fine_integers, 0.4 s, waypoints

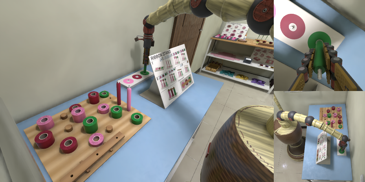R 753 -421 894, 0 0 -100, 47 -88 0, 19. Base. Camera 288 416 1262, 44 -70 -55, -83 -56 5
75279,-42127,89361,30452,7692,3,1851,0,0,0

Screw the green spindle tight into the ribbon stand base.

75354,-42155,89327,31080,-4546,-34,2967,-3,-7,-2
